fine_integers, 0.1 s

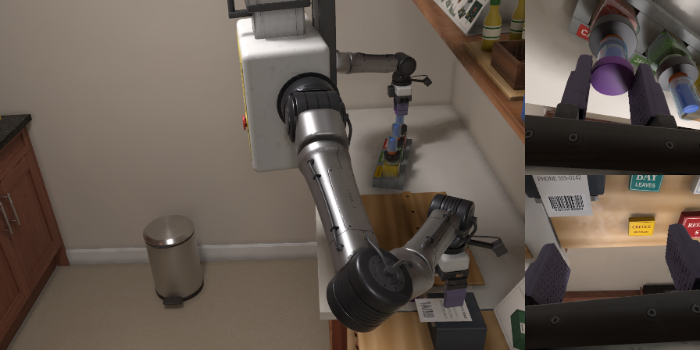R 280 -350 1066, 0 0 -100, 0 -100 0, 94. L 488 641 1029, -1 1 -100, -6 -100 0, 38. Base. Camera -105 -1217 1861, 3 87 -49, 99 -8 -8
28027,-34995,106625,31407,36,4,9400,48822,64068,102877,-31355,882,84,3769,0,0,0

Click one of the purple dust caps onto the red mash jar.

28021,-35000,106652,31406,35,5,9400,48844,64022,103345,-31368,873,123,0,-3,-8,4
